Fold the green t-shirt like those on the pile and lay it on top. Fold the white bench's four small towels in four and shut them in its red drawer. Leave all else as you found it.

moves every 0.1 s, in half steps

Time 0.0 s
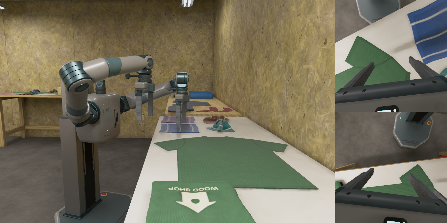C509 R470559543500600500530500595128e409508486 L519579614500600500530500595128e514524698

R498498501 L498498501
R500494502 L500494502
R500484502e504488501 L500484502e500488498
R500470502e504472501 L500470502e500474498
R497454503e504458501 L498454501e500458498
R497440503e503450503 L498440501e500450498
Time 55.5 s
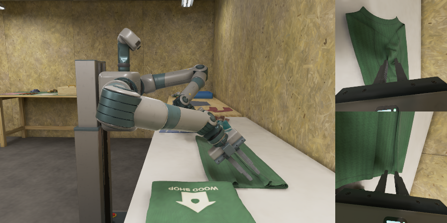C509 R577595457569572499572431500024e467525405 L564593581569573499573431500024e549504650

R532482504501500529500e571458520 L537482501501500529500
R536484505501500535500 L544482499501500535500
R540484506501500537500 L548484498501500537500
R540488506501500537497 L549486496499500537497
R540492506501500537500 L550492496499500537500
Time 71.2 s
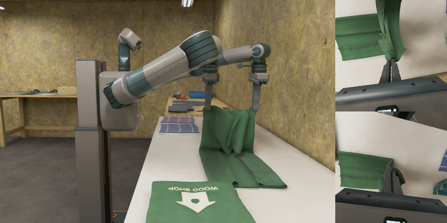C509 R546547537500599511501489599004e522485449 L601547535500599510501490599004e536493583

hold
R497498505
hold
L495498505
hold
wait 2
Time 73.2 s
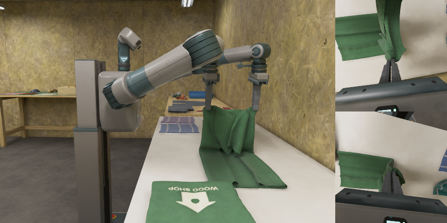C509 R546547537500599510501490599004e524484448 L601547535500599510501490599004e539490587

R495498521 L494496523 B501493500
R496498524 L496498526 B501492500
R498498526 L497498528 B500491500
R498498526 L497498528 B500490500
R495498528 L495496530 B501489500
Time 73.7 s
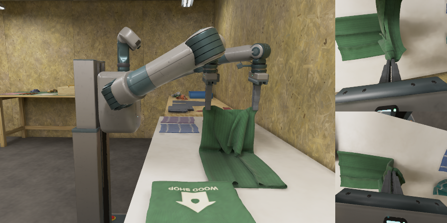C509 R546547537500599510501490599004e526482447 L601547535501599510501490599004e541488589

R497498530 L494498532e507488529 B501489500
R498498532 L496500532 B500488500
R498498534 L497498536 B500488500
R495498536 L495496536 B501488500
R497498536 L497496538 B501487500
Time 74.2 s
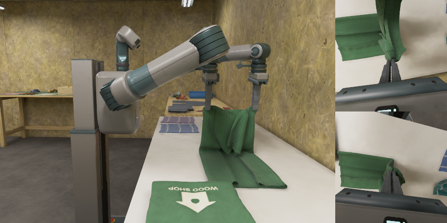C509 R545547536500599510501490599004e530481447 L601546535501599510501490599004e542484591

R499498539 L497498538 B501486500
R497498538e514492534 L497498538 B501486500
R497498538 L495498538 B501486500
R496498540 L496498542 B500485500
R496498542 L496498542 B500485500
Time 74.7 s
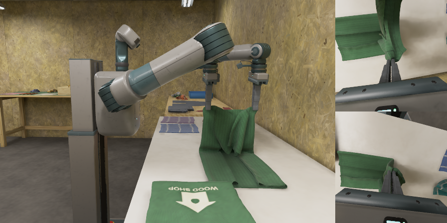C509 R546547537500599510501490599004e533479446 L601547535501599510501490599004e544482592

R496498542 L496498542 B501485500
R495498544 L497498545e501492535 B501484500
R497498545 L497498545 B501484500
R497498545 L497498545 B501484500
R495498544 L495496544 B501483499
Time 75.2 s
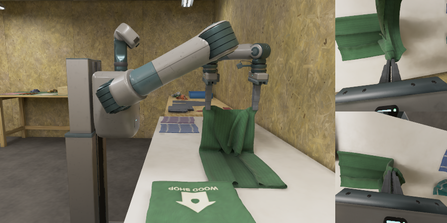C509 R546547537500599510501490599004e536478446 L601547535501599510501490599004e544480593

R497498547 L497498547 B501483500
R497498545e512496542 L495498544 B501483500
R497498547e510494544 L497498547 B501483500
R497498547 L496498549502498500500 B501483500
R497498547 L496498549 B501483500
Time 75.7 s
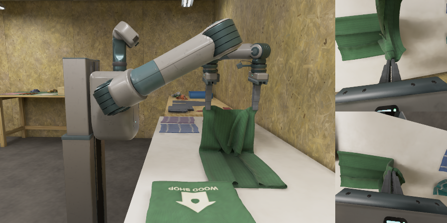C509 R546547537500599510501490599004e539476446 L601547535501599510501490599004e544479593

R497498547 L496498549 B501483500
R497498547 L497498547 B501482500
R497498547 L495498546e495496538 B501482500
R495498546 L495498544 B501483500
R495498546 L495496544 B500483500
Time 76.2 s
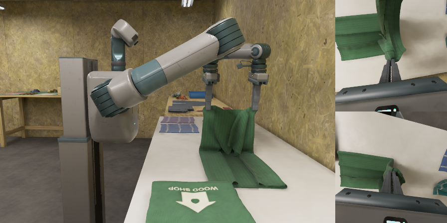C509 R546547537500599510501490599004e541476446 L601547536500599511500489599004e543478592

R495498546 L497496547 B500483500
R497498545 L497496547 B501483500
R497498545 L497498545 B501483500
R497500545e501498544 L497500545 B501483500
R496498542 L496498542 B501483500
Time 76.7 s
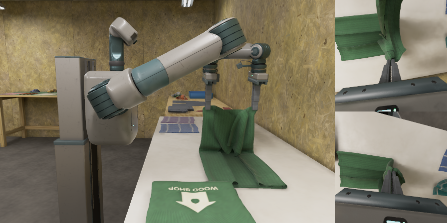C509 R545547538500599510501490599004e542476446 L601547536500599510501490599004e542478591

R496498542 L495496544 B501484500
R496498540 L496498542e492500531 B501484500
R498498541 L496498542e493500529 B501485500
R496498540 L497498538e493502527 B501485500
R497498538 L497498538e493504527 B501485500
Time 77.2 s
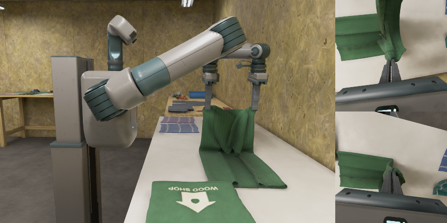C509 R546547538500599510501490599004e542475446 L601547537500599510500490599004e540477590

R495498538 L497498536e494504525 B501485500
R497498536 L497496536e494504525 B500486500
R497498536 L498496534e492504525 B500486499
R498498534 L496496534 B501487500
R496498532 L496498532 B501487500
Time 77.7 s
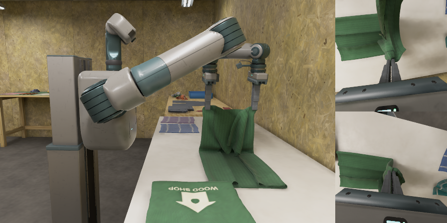C509 R545547538500599510501490599004e542476447 L601546537500599510501490599004e538477588

R499498531 L498500532 B501488500
R497498530 L497498530 B501488500
R495498528 L497496530 B501489500
R496498526 L497496528 B500489500
R496498526 L496498524 B500490500
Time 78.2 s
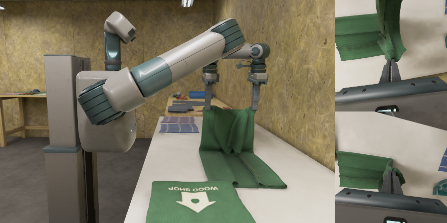C509 R546547538500599510501490599004e541476447 L601547537500599510500490599004e537478587

R498496524 L496498524 B500490500
R497498522 L497498522 B501491500
R497498520 L497498520 B501492500
R498498518 L498498518 B500493500
R498498518 L498498518 B500493500
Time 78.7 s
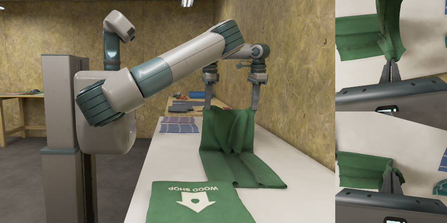C509 R546547539500599510501490599004e541477447 L601547537500599511501489599004e536479586

R496498516 L496496516 B500494500
R497498514 L497496512 B501494500
R497498512 L499498512e497500503 B500495500
R498498510 L500498510 B500496500
R496498507 L498498508 B500497500
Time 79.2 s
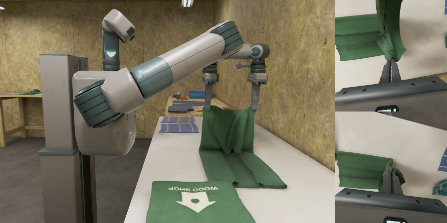C509 R545547539500599510501490599004e540478447 L601547538500599511501489599004e535479585

R496498507 L497496505 B501497500
L497498503
L498498501 B500499500
R498498500
hold
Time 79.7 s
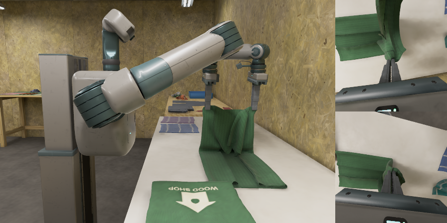C509 R546547539500599510501490599004e540478447 L601547538500599511501489599004e534479585

hold
hold
hold
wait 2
R497496454502500500500 L495496455502500499500
R496496410506500500500 L495496412506500500500
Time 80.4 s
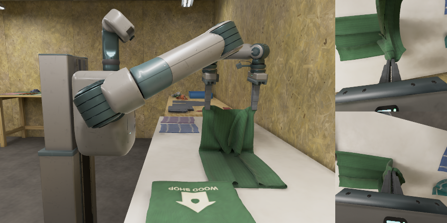C509 R545547538500599510501490599004e540478446 L601547537500599511500489599004e535479584

R495500381508500500500 L494502383508500500500e536492404
R494506377510500500500 L496508377510500500500e536494398
R493518387508500502500 L493518387508500500500e533502401
R493526397508500502500 L493526397509500498500e530508404
R492534401508500500500 L494534402509500498500e531516403
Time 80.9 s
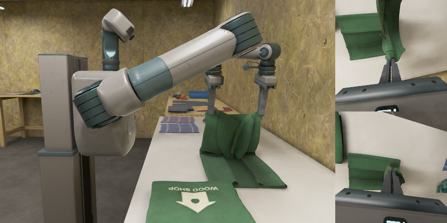C509 R545549514500599517501483599004e545479418 L600549513500599517500483599004e542477564

R494540400508500500500 L496540402509502498500e529522400
R494548402510500500500 L496546402509502498500e527526400
R495554406510500500500 L495554406511500499500
R495560414510500500500e494550393 L495560414511500499500
R493566420510500500500 L493566420511500499500
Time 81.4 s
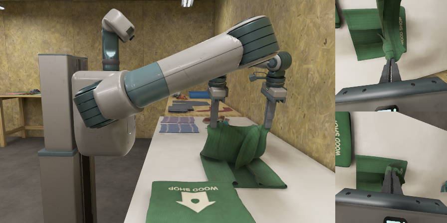C509 R545560494500597524501476597004e545487393 L600560493501597524500476597004e548482543

R494572424510500500500 L494570426511500499500
R495576431512500501500 L495576431513500499500
R495580437513500499500 L495580437513500499500e512558404
R496584443513500499500 L496584443513502499500
R496588450513500499500 L496586450513500499500
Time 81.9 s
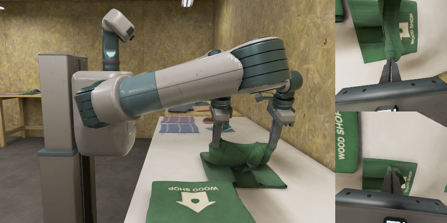C509 R545577479500594533501467594004e542501374 L600576478500594533500467594004e551493524

R495590455513500499500e478580431 L496590458513500499500
R497592464513500499500e478578439 L497592464513500497500
R497588472513500499500 L497588472513502497500
R496562483 L496562483509502498500
R496532491
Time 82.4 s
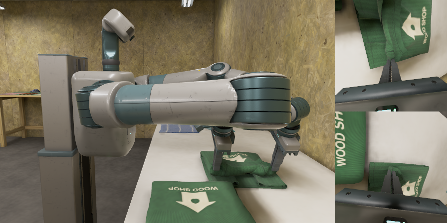C509 R545595471500591541501459591004e538517361 L600595470501591541501459591004e551508509

hold
R497500503 L497500503
hold
R500500502502500500500
hold
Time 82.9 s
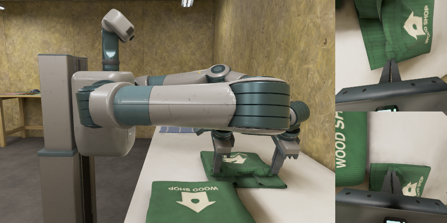C509 R544596471501591541501459591004e538518361 L600597470501591542501458591004e551509508

hold
hold
hold
hold
R499498504 L499498506
hold
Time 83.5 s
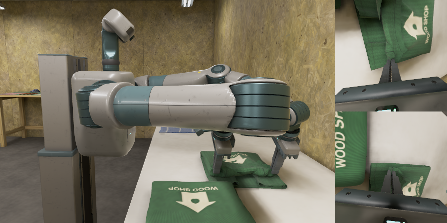C509 R545596471500591542501458591004e538518360 L600597470501591542501458591004e551509508

hold
L499498504
L500498502502500500500
hold
hold
